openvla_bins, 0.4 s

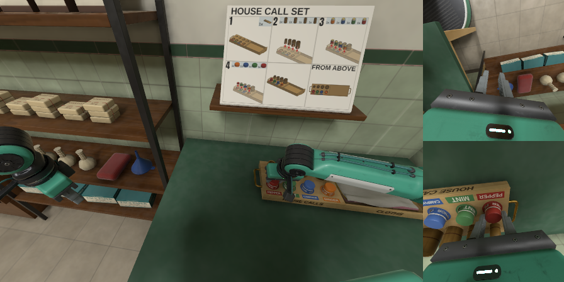R 248 153 638, 2 49 87, -100 -4 4, 36. L -389 157 459, -1 67 74, -88 -35 31, 24. Base. Head -8 40. Camera 1416, 0 -77 -64

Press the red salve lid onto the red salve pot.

128 131 130 128 128 128 0 128 128 128 128 128 128 55 128 128 128 128 128
